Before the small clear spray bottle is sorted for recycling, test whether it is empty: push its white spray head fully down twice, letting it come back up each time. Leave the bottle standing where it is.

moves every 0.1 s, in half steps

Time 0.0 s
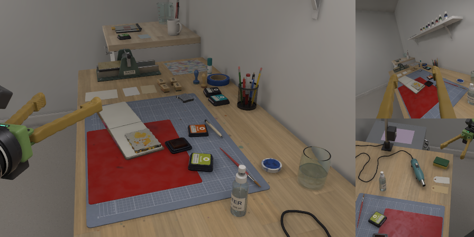C528 R452562376524507597597500476096e337466340

R497498501500500500460
R504500501497502501460
R514504503497504503460
R531512508493508506500
R550522508488514508460
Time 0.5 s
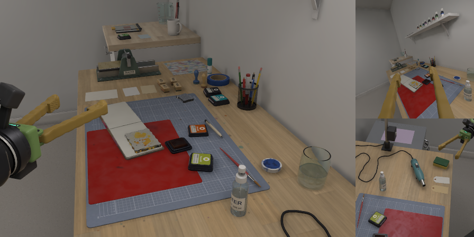C528 R457564377528511595596503471076e338466340

R567530510483520511460
R581536511480524514460
R587538514480526514460
R587540514480526514460
R585540513479526516460
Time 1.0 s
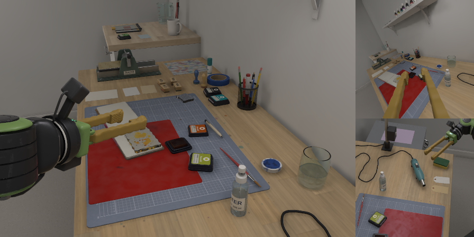C528 R479575380544531584587508452031e344467341

R585540513479526516464
R585542513477526515500
R585544513477528515500
R582546514477528515500
R580546515479526516500
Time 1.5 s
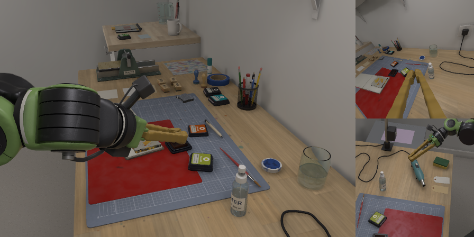C528 R500586383554552566574508433000e353469343

R580548515479526516500
R579550517478526513500
R570550518480524514500
R562550517482522513500
R552544515483520511500
